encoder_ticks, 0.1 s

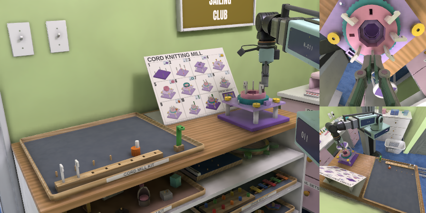R joints 85 98 49 49 0 -98 -70, 99 -551 156, 0 0 -100, -26 -97 0, 4. Torso joints 614. Base. Camera 471 619 421, 3 -96 -28, -100 -2 -5
3014,3165,49,49,2049,932,1251,4,614,0,0,2048

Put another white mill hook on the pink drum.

3014,3157,48,48,2049,941,1251,0,614,0,0,2048
